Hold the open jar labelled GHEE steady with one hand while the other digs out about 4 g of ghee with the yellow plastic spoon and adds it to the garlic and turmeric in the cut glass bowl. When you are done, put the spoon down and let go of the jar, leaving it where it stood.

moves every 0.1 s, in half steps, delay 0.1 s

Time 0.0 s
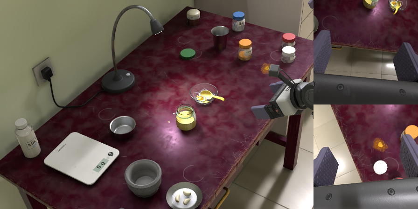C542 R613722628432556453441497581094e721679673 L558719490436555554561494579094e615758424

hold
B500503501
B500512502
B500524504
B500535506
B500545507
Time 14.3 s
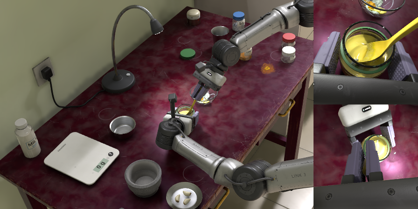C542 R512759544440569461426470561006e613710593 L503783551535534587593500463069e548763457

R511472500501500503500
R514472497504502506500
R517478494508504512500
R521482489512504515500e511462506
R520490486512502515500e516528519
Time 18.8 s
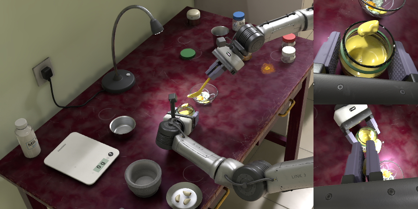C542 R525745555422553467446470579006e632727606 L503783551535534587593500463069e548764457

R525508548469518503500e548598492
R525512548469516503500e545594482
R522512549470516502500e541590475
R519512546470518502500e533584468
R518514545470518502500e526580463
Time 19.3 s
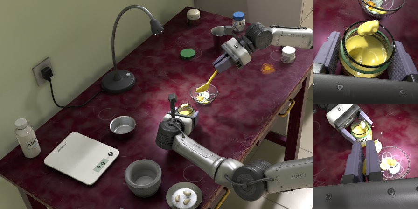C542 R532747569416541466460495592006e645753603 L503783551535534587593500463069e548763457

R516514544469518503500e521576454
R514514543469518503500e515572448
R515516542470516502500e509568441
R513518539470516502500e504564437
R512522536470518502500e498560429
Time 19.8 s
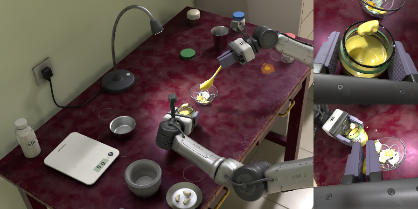C542 R536751581410530469475522594006e650773590 L503783551535534587593500463069e548764457

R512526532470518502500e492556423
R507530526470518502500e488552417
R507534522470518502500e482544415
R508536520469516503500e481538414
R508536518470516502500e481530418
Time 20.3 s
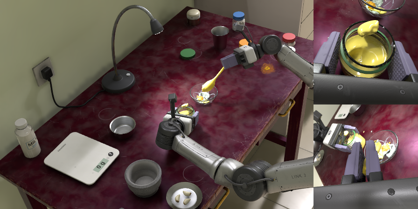C542 R539759589405520477490549587006e648788569 L503783551535534587593500463069e548764457

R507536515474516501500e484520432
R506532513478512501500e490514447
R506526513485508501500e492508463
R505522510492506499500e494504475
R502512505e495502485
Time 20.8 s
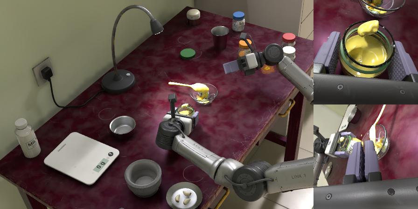C542 R541768593402515485498566575004e644794552 L503783551535534587593500463069e548764457

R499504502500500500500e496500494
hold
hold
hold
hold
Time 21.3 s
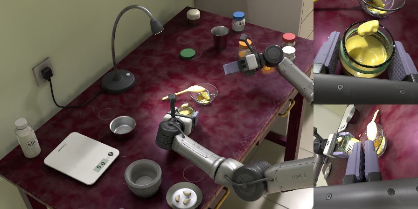C542 R541769593402515485499566575004e643794550 L503783551535534587593500463069e548764457

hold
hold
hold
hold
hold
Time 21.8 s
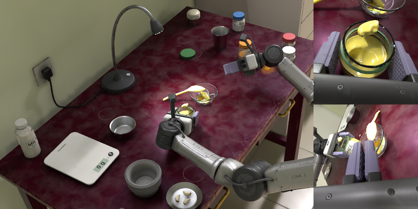C542 R541769593402515485499566575004e644794550 L503783551535534587593500463069e548764457

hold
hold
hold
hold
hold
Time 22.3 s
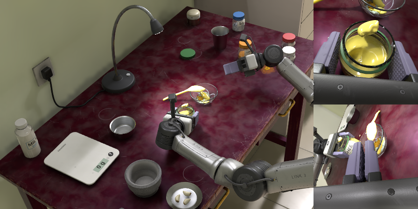C542 R541769593402515485499566575004e643794550 L503783551535534587593500463069e548764457

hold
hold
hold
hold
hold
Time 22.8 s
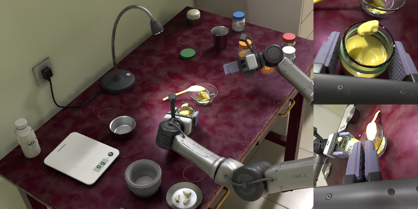C542 R541769593402515485499566575004e644794550 L503783551535534587593500463069e548764457

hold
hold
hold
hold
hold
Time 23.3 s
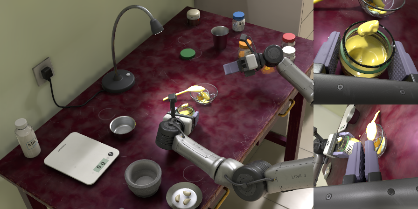C542 R541769593402515485499566575004e644794550 L503783551535534587593500463069e548764457

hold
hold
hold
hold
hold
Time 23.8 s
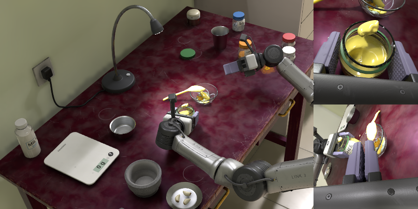C542 R541769593402515485499566575004e644794550 L503783551535534587593500463069e548764457

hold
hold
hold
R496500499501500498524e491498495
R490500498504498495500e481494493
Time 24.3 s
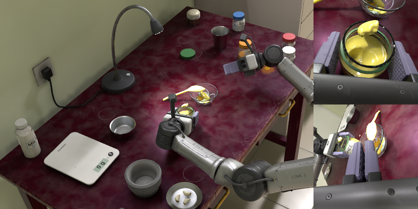C542 R541769593402515485499566575004e644794550 L503783551535534587593500463069e548764457

R480498497507498492500e467486490
R472496494510496489500e457480489
R462494492514494486500e450474492
R454494492515494482500e444468496
R446492491517494476500e442460502
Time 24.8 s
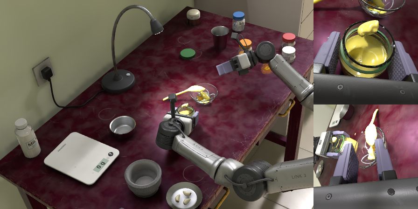C542 R534769592405526483502559581028e634789548 L503783551535534587593500463069e548764457

R443492487520494475500e448456515
R440496489522492476500e454456526
R442502489522492476500
R444506490520492475500
R444510490520492475500
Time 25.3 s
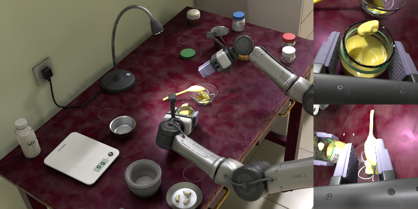C542 R518768589415550484507541591028e620778553 L503783551535534587593500463069e548764457

R442516489522492476500
R442520489522492476500
R447520489519494477500
R454518492516494480500
R462514492514494484500
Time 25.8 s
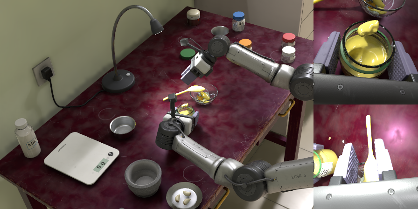C542 R502773586430571490508522597028e608761558 L503783551535534587593500463069e548764457

R470510495511496487500
R480508497508498490500
R490506498505500493500
R496504499503500497500
hold
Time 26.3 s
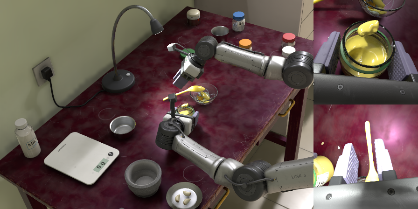C542 R496775586438578494507513599028e601748559 L503783551535534587593500463069e548764457

hold
hold
R500504500
R498508499
R496514499
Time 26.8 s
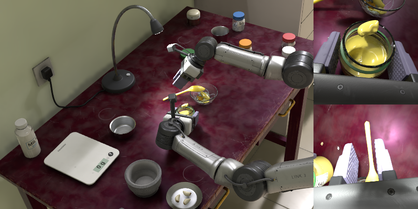C542 R496776585438578494507513599028e601748559 L503783551535534587593500463069e548764457

R494520498499500502500
R494526498
R494528498
R494526498
R496522499500502500500
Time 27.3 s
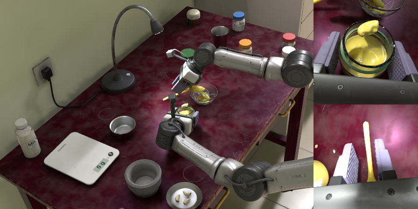C542 R494782585437578494507513599028e600747558 L503783551535534587593500463069e548764457

R497518501
R499514502500500500497
R502508501500500500496
R502506501
R500504500
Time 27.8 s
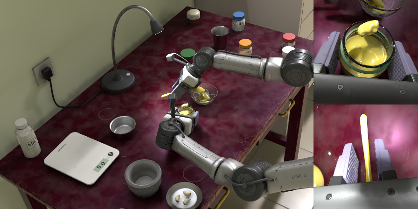C542 R494786585437577494507513599025e599746558 L503783551535534587593500463069e548764457

R500500500500500500497
hold
R500502500500500500497
hold
R500500500500500500497
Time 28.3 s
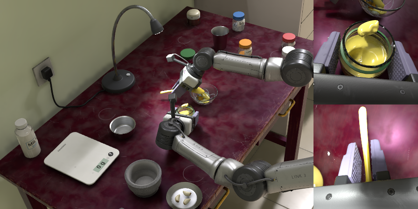C542 R494786585437577494507513599018e599746558 L503783551535534587593500463069e548764457

hold
R500500500500500500497
hold
R500500500500500500497
hold
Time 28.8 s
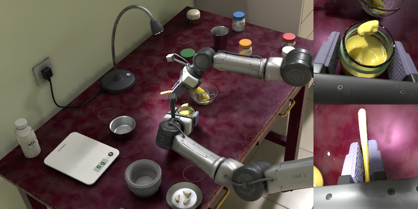C542 R494786585437577494507513599009e599746558 L503783551535534587593500463069e548764457

hold
R500496500
R500492500
R503482499
R507470498
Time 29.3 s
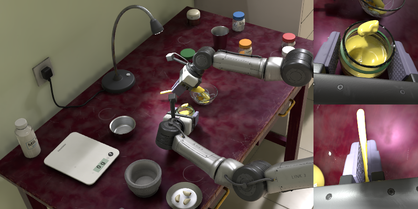C542 R494785585437578494507513599009e599745558 L503783551535534587593500463069e548764457

R511462500499498502500
R513458499499494502500
R517462495499488502500
R518470492499480504500
R519486488498472506500
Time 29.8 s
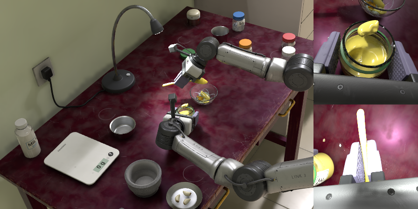C542 R498775584436576490501514599009e602751558 L503783551535534587593500463069e548764457

R520492486498468506500
R525496486498466506500e513512516
R526496486497466508500e514514520
R528498487497466508500e512514513
R530496488498464506500
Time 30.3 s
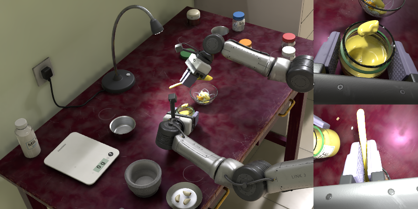C542 R504773580438572469470514594009e605755561 L503783551535534587593500463069e548764457

R532498488496464505500
R534498489496466505500
R536498490498466506500
R537498492497466508500
R539496493497466508500
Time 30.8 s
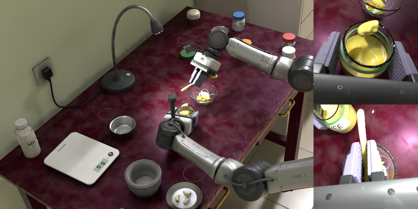C542 R513772577448568448440514579009e608757564 L503783551535534587593500463069e548764457

R541496494498464506500
R544498497498464506500
R545498500496466505500
R545498500496466505500
R546500502498466506500
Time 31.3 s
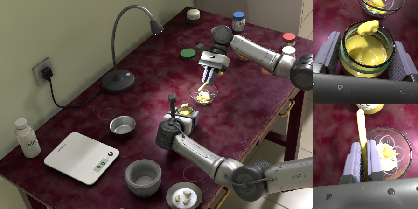C542 R525771576464563432417511554009e611759568 L503783551535534587593500463069e548764457

R548500503497464508500e516500525
R549498505498464506500e520498533
R550498510498466506500e520496533
R551500512496466505500e520496533
R551500512498464506500e523490541
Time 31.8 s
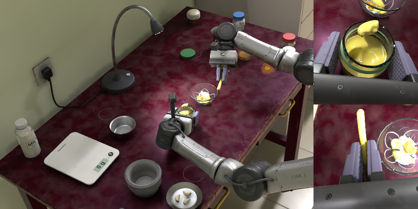C542 R538770577484560422403506524009e615759575 L503783551535534587593500463069e548764457

R550502514498466506500e531486550
R548506515498468506500e531482550
R541514515496472505500e526480544
R530526511497480503500e519488528
R521540508499488502500e513496516
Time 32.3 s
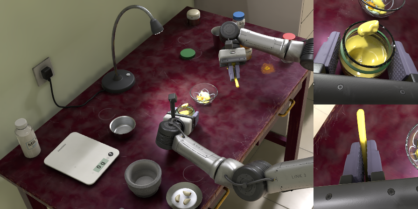C542 R551773581505558419400501495009e623755587 L503783551535534587593500463069e548764457

R509548503499494502500e507498509
R502546501e502496505
R500534500e501498503
R500520500e499498502
R500510500e500498504
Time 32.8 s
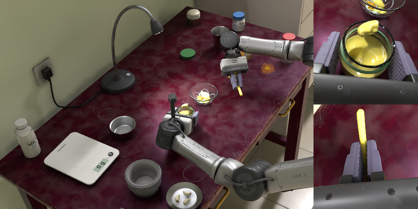C542 R553784582508558419400500490009e625754589 L503783551535534587593500463069e548763457

Re500498504
hold
hold
hold
hold
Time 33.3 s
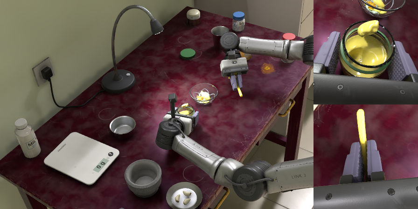C542 R553784582507558419400500491009e625754590 L503783551535534587593500463069e548764457

hold
hold
hold
hold
hold
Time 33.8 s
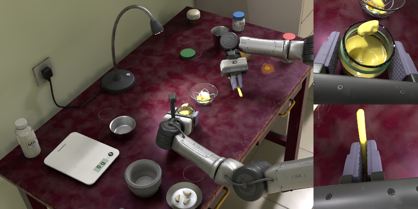C542 R553785582507558419400500491009e625754590 L503783551535534587593500463069e548764457

hold
hold
hold
hold
hold
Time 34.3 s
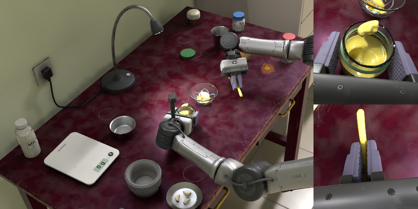C542 R553785582507558419400500491009e625754590 L503783551535534587593500463069e548764457

hold
hold
hold
hold
hold
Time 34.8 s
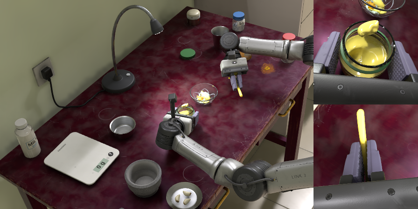C542 R553785582507558419400500491009e625754590 L503783551535534587593500463069e548764457

hold
hold
hold
hold
hold
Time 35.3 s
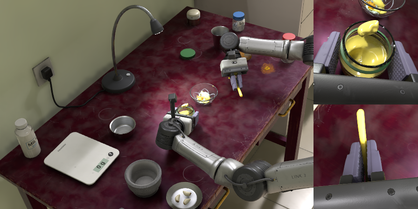C542 R553785582507558419400500491009e625754590 L503783551535534587593500463069e548764457

hold
hold
hold
hold
hold
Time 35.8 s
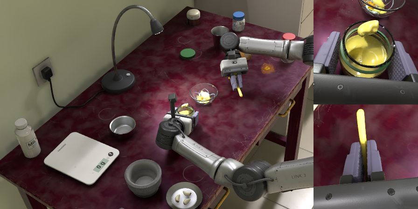C542 R553785582507558419400500491009e625754590 L503783551535534587593500463069e548764457

hold
hold
hold
hold
hold
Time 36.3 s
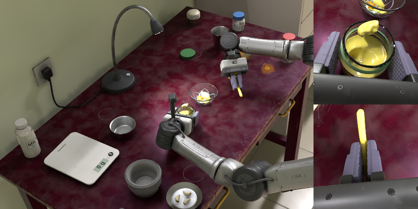C542 R553785582507558419400500491009e625754590 L503783551535534587593500463069e548764457

hold
R500504500503500499500
R500508500504500500500
R501512498508498501500
R501518498512498502500e509498510
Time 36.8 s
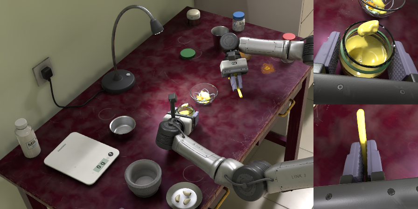C542 R553786582508560420400500490009e625754590 L503783551535534587593500463069e548764457

R501520498512500502500
R501518498513500500519
R501514496511500500500
R501510498
R500504500502500501500
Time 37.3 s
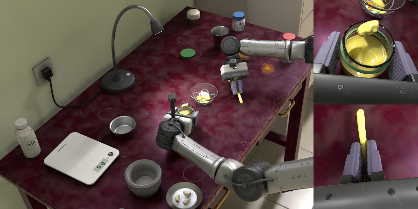C542 R553790581508568427401501490009e627755591 L503783551535534587593500463069e548764457

hold
hold
hold
R499500497502500501500
R501498498506500500500
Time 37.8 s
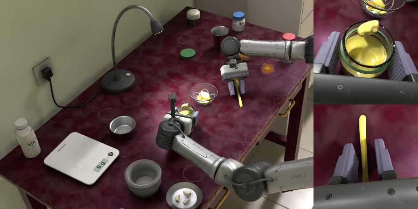C542 R553790581508569428401500490028e628755591 L503783551535534587593500463069e548764457

R501494498515500501500
R501490498520500503500
R501486496526500503500
R500484494531500503500
R500484494532500505500
